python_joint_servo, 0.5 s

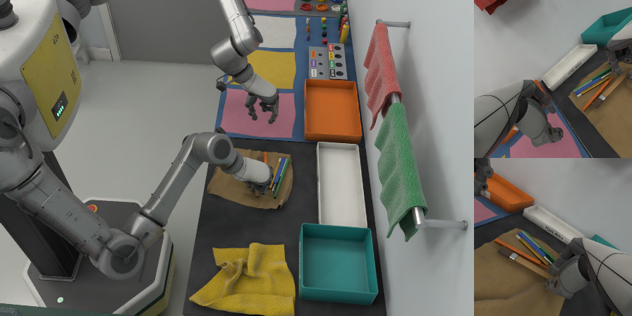R joints 29 16 -49 105 2 -86 62, 608 -29 26, 3 8 -100, 100 -2 3, 0, tips 17 39 134, 17 62 135, 7 49 68, -11 47 60. L joints 82 61 -97 107 -133 46 -104, 612 185 93, 2 -1 -100, -98 19 -2, 19, tips 14 -26 134, 17 -75 136, 7 -47 80, -11 -43 71. Torso joints 703. Base. Camera 608 -766 1036, -5 64 -77, 100 7 0
right.servo_j([0.509, 0.287, -0.848, 1.834, 0.033, -1.495, 1.077])
right.gripper.move(0.000)
right.move_thumb(0.017, 0.039, 0.134)
right.move_index(0.017, 0.062, 0.135)
right.move_middle(0.007, 0.049, 0.068)
right.move_ring(-0.011, 0.047, 0.060)
left.servo_j([1.435, 1.063, -1.693, 1.875, -2.322, 0.810, -1.813])
left.gripper.move(0.019)
left.move_thumb(0.014, -0.026, 0.134)
left.move_index(0.017, -0.075, 0.136)
left.move_middle(0.007, -0.047, 0.080)
left.move_ring(-0.011, -0.043, 0.071)
torso.move(0.703)
base.move(0.000, 0.000, 0.000)

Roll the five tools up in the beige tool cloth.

right.servo_j([0.498, 0.285, -0.855, 1.824, 0.022, -1.478, 1.081])
right.move_thumb(0.019, 0.059, 0.127)
right.move_index(0.021, 0.041, 0.126)
right.move_middle(0.007, 0.048, 0.068)
left.move_thumb(0.015, -0.026, 0.134)
left.move_index(0.017, -0.076, 0.136)
left.move_ring(-0.011, -0.044, 0.071)
